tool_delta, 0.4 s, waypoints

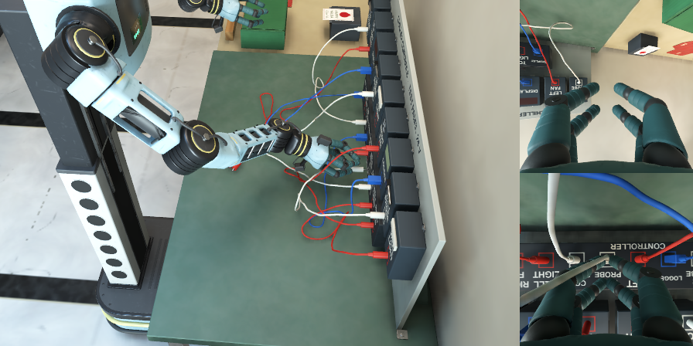R 236 1016 889, 90 42 -7, 8 0 100, 3, tips 18 -8 131, 19 11 131, -19 7 131, -19 -6 131. L -4 885 1393, 89 38 25, -27 0 96, 18, tips 18 18 131, 19 -17 131, -19 -17 131, -19 17 131. Base. Camera 1112, 0 76 65, 100 0 0

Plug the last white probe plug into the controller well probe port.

R498500504500500500497t500503499i500494498m500497499r500503499 L500500500500500500501t500500500i500499500m500500500r500500500 B500500500
